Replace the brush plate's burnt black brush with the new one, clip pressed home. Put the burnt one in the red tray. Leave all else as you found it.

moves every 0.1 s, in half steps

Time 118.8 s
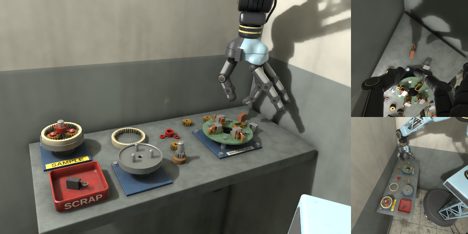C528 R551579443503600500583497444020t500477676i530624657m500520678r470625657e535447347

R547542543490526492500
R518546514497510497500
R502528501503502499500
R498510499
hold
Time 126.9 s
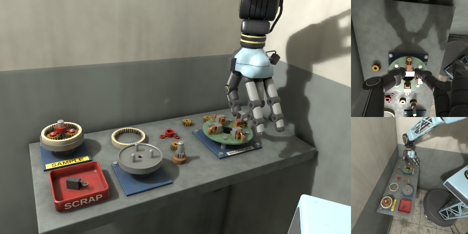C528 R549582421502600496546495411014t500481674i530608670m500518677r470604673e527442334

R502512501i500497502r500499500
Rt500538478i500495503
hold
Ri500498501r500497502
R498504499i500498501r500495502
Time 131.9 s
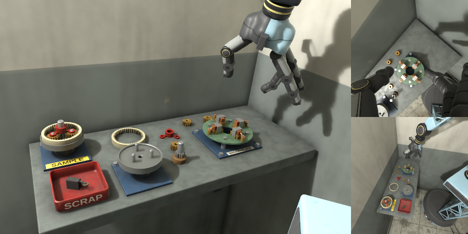C528 R548557421493594534591520463078t500448676i530624657m500549678r470624657e554418308

hold
hold
hold
hold
hold
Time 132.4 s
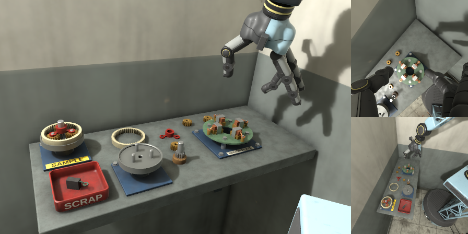C528 R548557421493594534591520463079t500448676i530624657m500550678r470624657e554418308

hold
hold
hold
hold
hold
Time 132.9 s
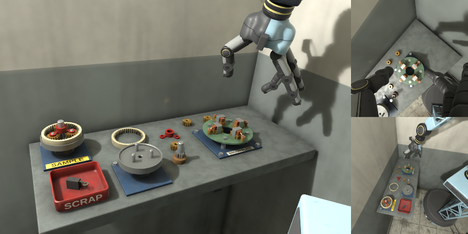C528 R548557421493594534591520463079t500448676i530624657m500550678r470624657e554418308

done
